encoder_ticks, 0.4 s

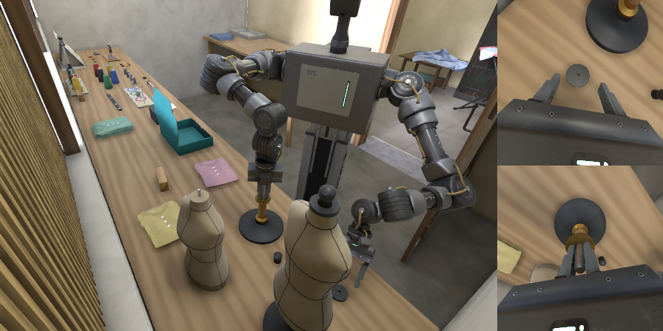R joints 100 6 -110 95 -70 9 151, 508 -58 939, 0 0 -100, -45 89 0, 16. L joints 42 38 -49 100 -63 -56 -69, 602 264 831, 58 -2 -81, -3 -100 0, 72. Torso joints 751. Camera 1174 239 1582, -72 -38 -58, -49 87 2
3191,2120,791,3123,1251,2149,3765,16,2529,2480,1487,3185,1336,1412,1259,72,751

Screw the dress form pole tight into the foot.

3187,2119,799,3119,1241,2149,3849,27,2530,2479,1487,3185,1333,1411,1262,72,751
